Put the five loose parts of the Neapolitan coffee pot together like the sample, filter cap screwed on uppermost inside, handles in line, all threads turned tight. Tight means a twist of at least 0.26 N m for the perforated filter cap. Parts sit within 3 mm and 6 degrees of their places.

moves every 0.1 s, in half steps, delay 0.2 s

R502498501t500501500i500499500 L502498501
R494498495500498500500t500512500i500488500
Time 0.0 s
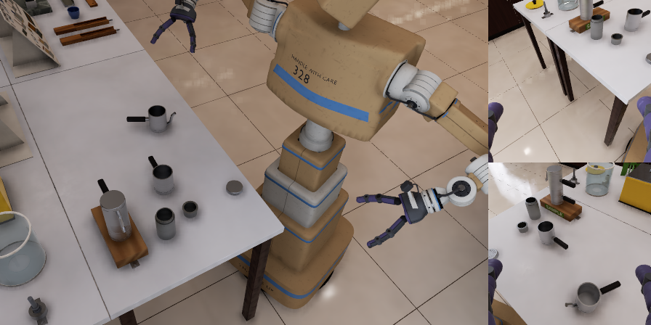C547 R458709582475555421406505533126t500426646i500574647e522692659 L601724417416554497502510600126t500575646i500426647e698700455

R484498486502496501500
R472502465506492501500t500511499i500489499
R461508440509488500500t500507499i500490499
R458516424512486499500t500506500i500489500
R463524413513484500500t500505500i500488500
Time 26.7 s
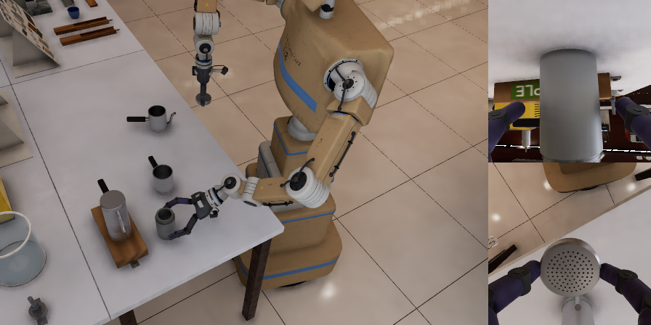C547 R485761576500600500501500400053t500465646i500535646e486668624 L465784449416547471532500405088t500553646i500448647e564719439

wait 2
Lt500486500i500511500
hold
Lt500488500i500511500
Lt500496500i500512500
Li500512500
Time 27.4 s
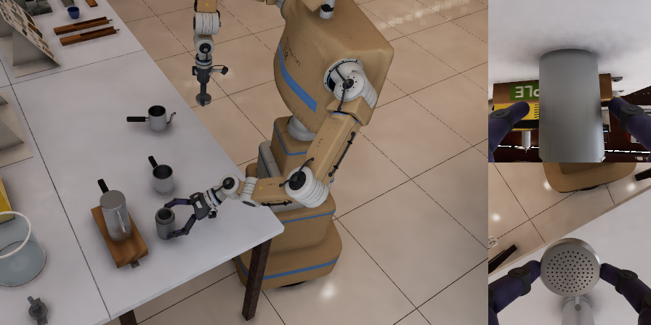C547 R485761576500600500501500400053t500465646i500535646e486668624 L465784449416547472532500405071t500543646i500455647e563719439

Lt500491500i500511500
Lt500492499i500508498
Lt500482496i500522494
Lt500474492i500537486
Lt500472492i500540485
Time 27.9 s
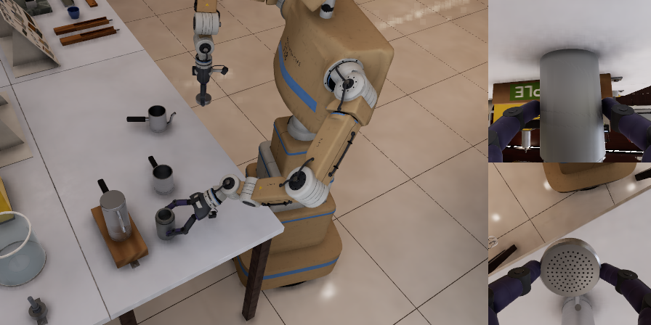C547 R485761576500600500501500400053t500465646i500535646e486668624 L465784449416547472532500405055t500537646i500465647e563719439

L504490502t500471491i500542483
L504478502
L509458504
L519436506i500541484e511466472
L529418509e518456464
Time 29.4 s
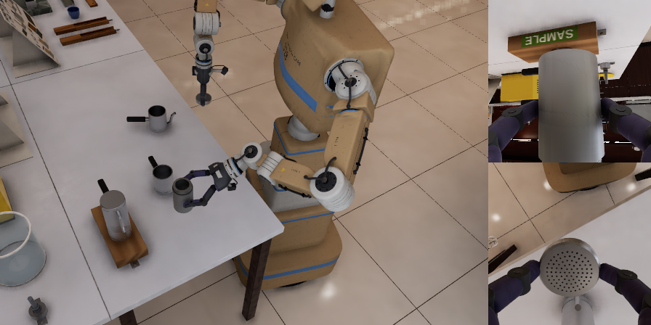C547 R485761576500600500501500400053t500465646i500534646e486668624 L479752452416547472532500405052t500535646i500466646e575704426

B500499499
B502493499
B506482500
B510471500
B514460499
B517451499
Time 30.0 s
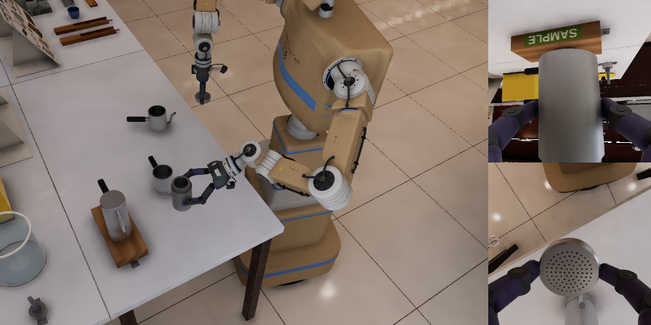C547 R483760579500600501501501400053t500465646i500534646e484668628 L477752455416547472532500405052t500535646i500466646e573704429

B518445499
B519442499
B520441499
B518444499
B516450499
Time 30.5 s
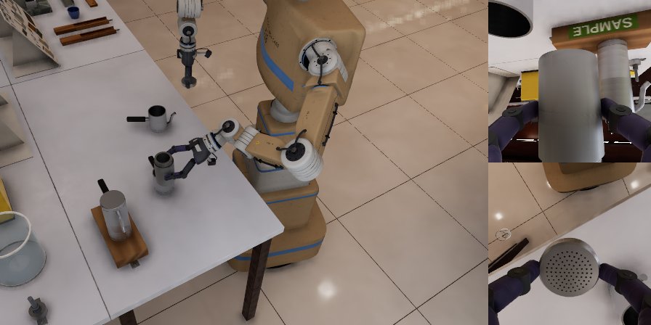C547 R469761601500600500500500400053t500465646i500534646e469668652 L462752477416547472532500405052t500535646i500466646e557704453

B514460500
B510470500
B506482500
hold
hold
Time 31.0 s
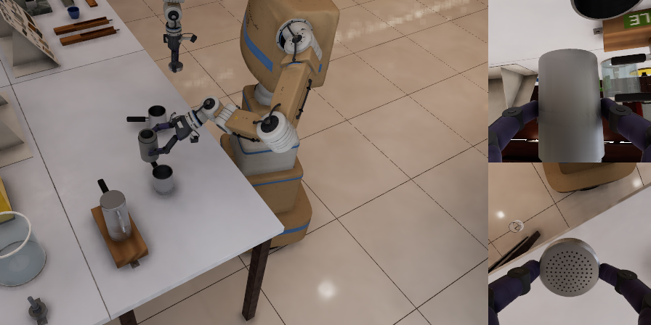C547 R453761625500600500500500400053t500465646i500534646e455668673 L447752501416547472532499405052t500535646i500466646e543704474

hold
L501498503
hold
hold
hold
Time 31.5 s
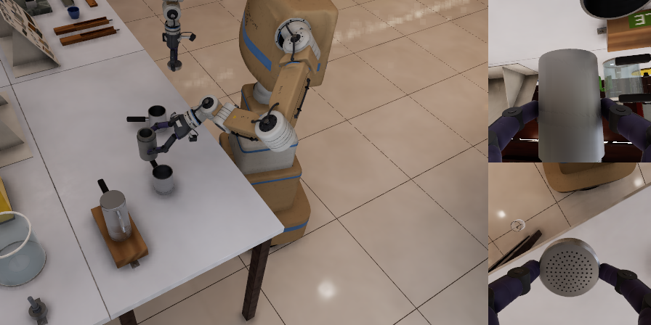C547 R452761626500600500500500400053t500465646i500534646e454668675 L445752503416547472532500405052t500535646i500466646e542704476

L502488505
L501474512
L501460536500502500500
L500452562
L497456582501506498500
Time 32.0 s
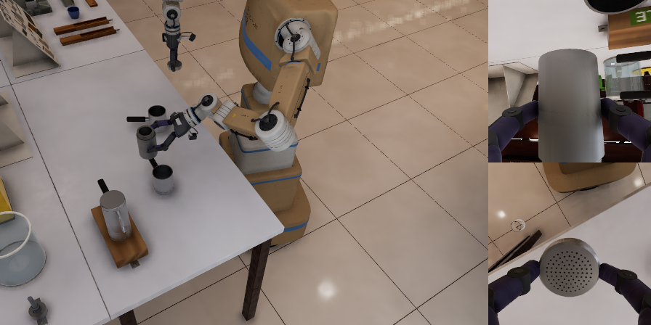C547 R452761626500600500500500400053t500465646i500534646e454668675 L445749504416547472531500405052t500535646i500466646e542703475

L496468595499512497500
L497478598499516497500
R502496501 L496486599501518498500
R501484503e503484497 L496490599501520498500e468566571
R501470503500498500500e505466498 L495492603499524497500e465554572
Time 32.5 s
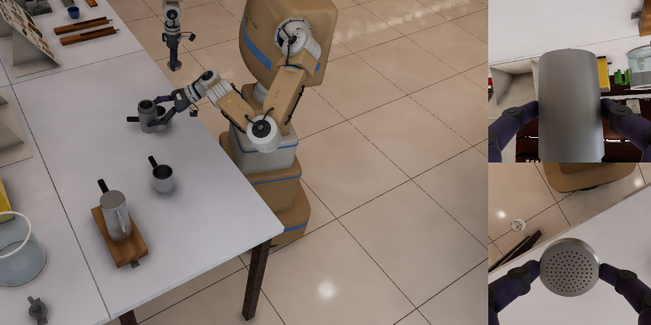C547 R452761626500600500500500400053t500465646i500534646e454668675 L444740523415548478524499403052t500535646i500466646e535718485

R502454501500476500500e509456500 L495494601501522498500
R500442500500450500500e513450501 L496494604501522498500
R499448502500428500500 L497496602501524498500
R497460501500416500500 L495498601500526500500
R498466499501410498500 L495496603500526500500
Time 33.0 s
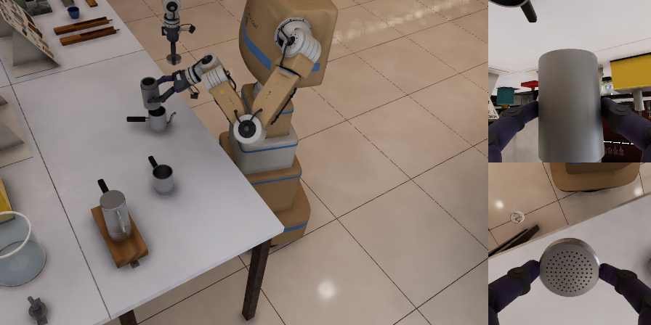C547 R451752626500600500519500402053t500465646i500534646e456659675 L442739554414550497503500400052t500535646i500466646e526729502

R498470499501410498500 L495498601500524500500
R496472500500410500500t500518496i500475494 L497498602502524501500
R493472501500410500500 L495498601502524501500
R489474499500410500500 L497512598502524501500
R487478499500410500500 L497528593502524501500
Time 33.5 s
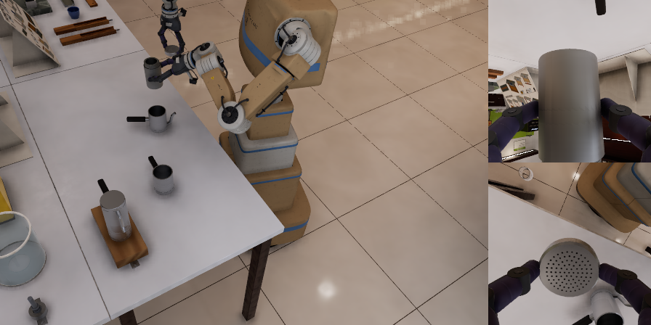C547 R450743626500600500585500448053t500465646i500534646e459651675 L440739582415550517480499402052t500535646i500466646e513726513

R483484499500412500500 L497552573502524501500
R479490497500412500500 L498572558501524503500
R479500497500412500500 L499584546503522503500
R480508495499410502500e504494482 L499592537503522503500
R484514497499410502500e504496482 L500592533503518503500
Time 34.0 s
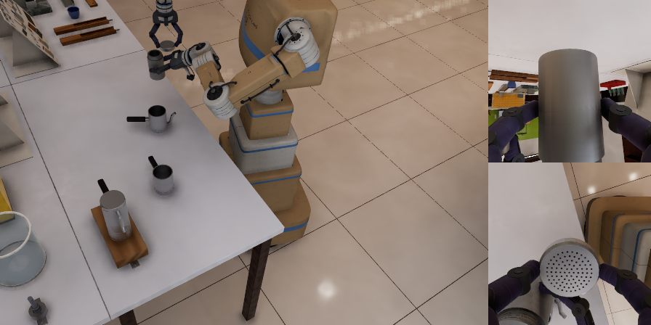C547 R445738626501600500595499530053t500465646i500534646e461646674 L439751606421550535459500409052t500535646i500466646e502717520

R489518499499410502500e501500483 L500590533503512503500
R494522499499410502500e495510487 L501578527501508503500
R494522499500410500500e488524492 L501560518
R496522498500410500500e490522493 L502544510
R500524500499408502500e491522496 L503532503
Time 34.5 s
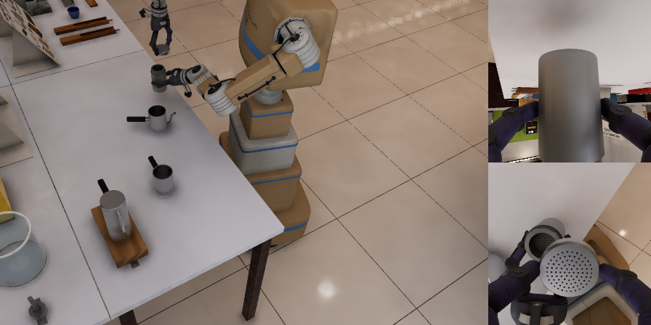C547 R441743626500600500539500592053t500465646i500534646e461646670 L438775617425547547447500415052t500535646i500466646e504723530

R500524500499410502500e491522496 L504520502
R501524498500412500500e489526495 L501512498
R499524497500408500500e488530497 L501508498
R500526500500408500500e491526496
R500532500499416502500 L504500500
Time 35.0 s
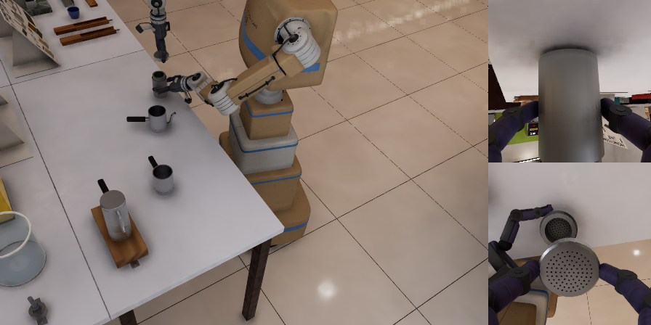C547 R439750626500600500465500594053t500465646i500534646e459652669 L438783619425547547446500416052t500535646i500466646e506726536

R498538499499424502500
R500538500500448500500
R503532499500476500500
R503518499
hold
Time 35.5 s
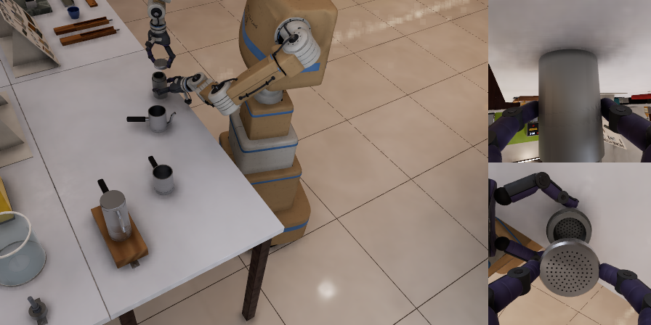C547 R439760625500600500409500542053t500465646i500534646e457658667 L438784619425547547447500415052t500535646i500466646e506727536

hold
hold
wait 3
R501496498
R502496496500498500500
R503498499
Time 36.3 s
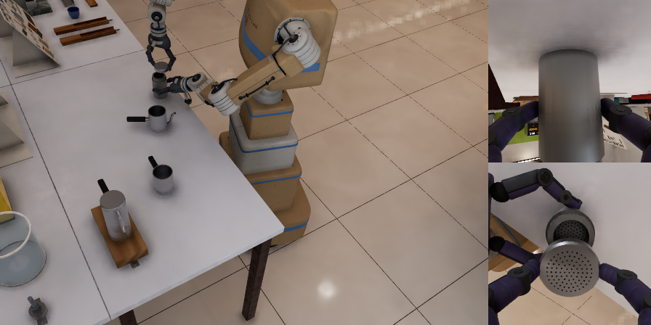C547 R439763625500600500407500536053t500465646i500534646e457659666 L438784619425547547447500415052t500535646i500466646e506727536

R504498500500500500500
hold
R502498496500496500500
R497500492500488500500
R496502485500480500500
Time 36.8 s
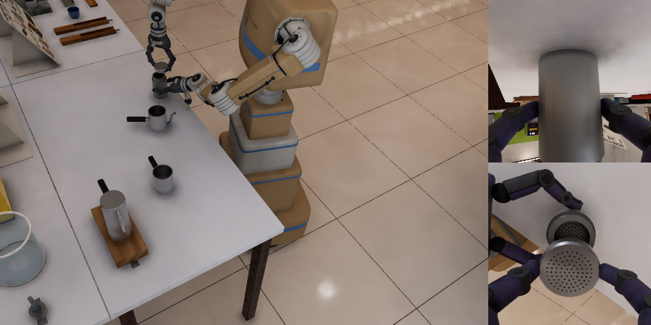C547 R439763625500600500407500536053t500465646i500534646e457659666 L438784619425547547447500415052t500535646i500466646e506727536

R493502477500470500500
R493504477500468500500
R496508485499480502500
R502510492499490502500
R503512499
